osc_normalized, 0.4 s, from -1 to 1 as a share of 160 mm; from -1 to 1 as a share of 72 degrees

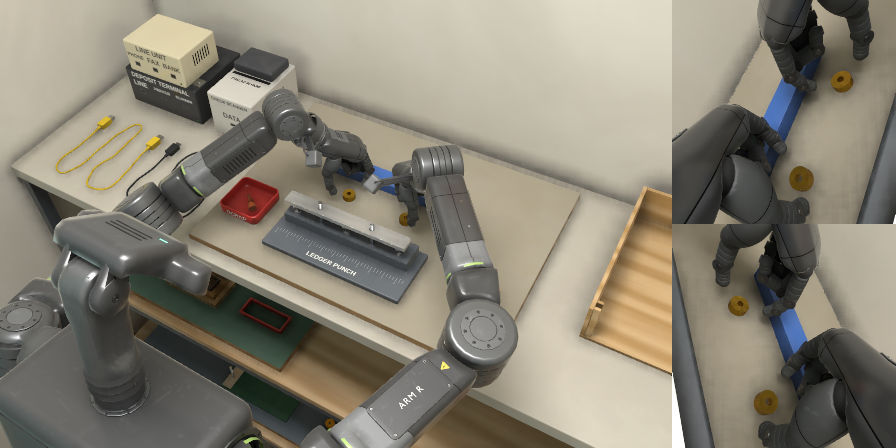R 672 -52 913, 0 0 -100, 69 72 0, 33, tips 15 14 124, 15 80 126, 7 44 74, -10 40 66, -21 39 60. L 675 76 911, 0 0 -100, -78 63 0, 32, tips 15 -14 124, 15 -79 126, 6 -43 74, -10 -40 66, -22 -39 59. Base. Camera -140 -474 1876, 55 40 -74, 53 -84 -6

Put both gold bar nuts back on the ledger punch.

[0.003, 0.002, -0.032, 0.000, 0.000, 0.000, 0.35, 0.000, 0.018, 0.000, 0.000, -0.019, 0.000, 0.000, 0.000, 0.000, 0.000, 0.000, 0.000, 0.000, 0.000, 0.000, -0.003, -0.001, -0.030, 0.000, 0.000, 0.000, 0.35, 0.000, -0.018, 0.000, 0.000, 0.019, -0.003, 0.000, 0.000, 0.000, 0.000, 0.000, 0.000, 0.000, 0.000, 0.000, 0.000, 0.000, 0.000]
